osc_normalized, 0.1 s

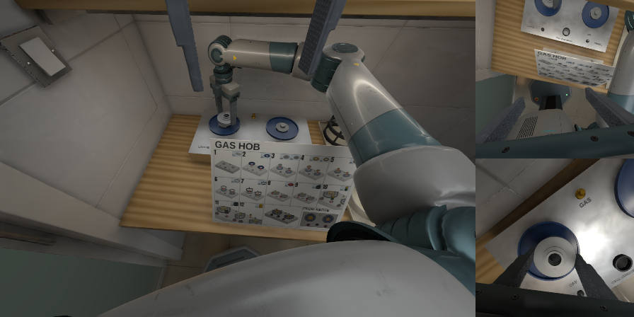R 695 -130 120, -1 0 -100, -91 -42 1, 83. L 310 -94 495, -1 -1 -100, 0 -100 1, 128. Base. Camera 128 -21 580, 57 -16 -80, -27 -96 0

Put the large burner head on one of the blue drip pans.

[0.004, 0.005, -0.001, 0.000, 0.000, 0.000, -0.12, 0.000, 0.000, 0.000, 0.000, 0.000, 0.000, -1.00, 0.000, 0.000, 0.000]
